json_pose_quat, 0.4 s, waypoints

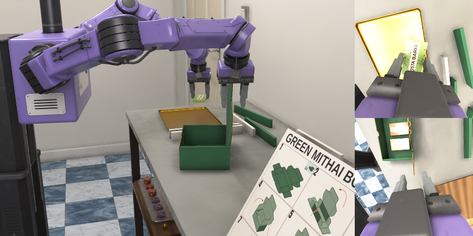R 575 -188 234, 0 31 -95, 100 -1 0, 43. L 555 471 105, 7 25 -96, 96 -28 0, 54. Base. Camera 347 -1395 539, 5 96 -27, 100 -6 -3
{"right": {"position": [0.575, -0.188, 0.234], "rotation": [0.110, -0.703, -0.694, -0.111], "gripper": 0.043}, "left": {"position": [0.555, 0.471, 0.105], "rotation": [0.081, -0.793, -0.594, -0.106], "gripper": 0.054}, "base": [0.000, 0.000, 0.000]}

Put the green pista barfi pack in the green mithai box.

{"right": {"position": [0.575, -0.188, 0.235], "rotation": [0.110, -0.703, -0.694, -0.112]}, "left": {"position": [0.532, 0.305, 0.116], "rotation": [0.047, -0.925, -0.358, -0.121], "gripper": 0.052}}
